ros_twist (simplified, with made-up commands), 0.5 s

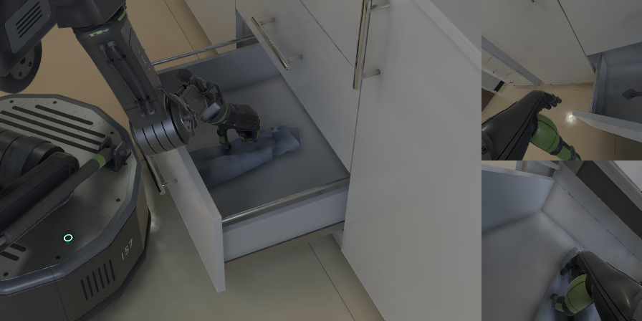R 387 -319 119, 1 1 -100, 78 -62 0, 26, tips 15 19 124, 15 76 125, 6 44 74, -10 40 66, -21 39 59. L 358 -34 394, 0 0 -100, -100 0 0, 96, tips 15 12 123, 21 -106 124, 4 -106 125, -13 -107 122, -28 -104 102. Camera -762 -859 1420, 62 29 -73, 41 -91 -2

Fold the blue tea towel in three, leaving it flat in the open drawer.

right_twist: {linear: {x: -0.001, y: 0.002, z: 0.034}, angular: {x: 0.00, y: 0.00, z: 0.00}}
right_gripper: {position: 0.024}
right_thumb: {thumb_x: 0.001, thumb_y: 0.009, thumb_z: -0.001}
right_index: {index_x: 0.002, index_y: -0.010, index_z: -0.001}
right_middle: {middle_x: 0.000, middle_y: 0.000, middle_z: 0.000}
right_ring: {ring_x: 0.000, ring_y: 0.000, ring_z: 0.000}
right_little: {little_x: 0.000, little_y: 0.000, little_z: 0.000}
left_twist: {linear: {x: 0.000, y: 0.000, z: 0.000}, angular: {x: 0.00, y: 0.00, z: 0.00}}
left_gripper: {position: 0.096}
left_thumb: {thumb_x: 0.000, thumb_y: 0.000, thumb_z: 0.000}
left_index: {index_x: 0.000, index_y: 0.000, index_z: 0.000}
left_middle: {middle_x: 0.000, middle_y: 0.000, middle_z: 0.000}
left_ring: {ring_x: 0.000, ring_y: 0.000, ring_z: 0.000}
left_little: {little_x: 0.000, little_y: 0.000, little_z: 0.000}
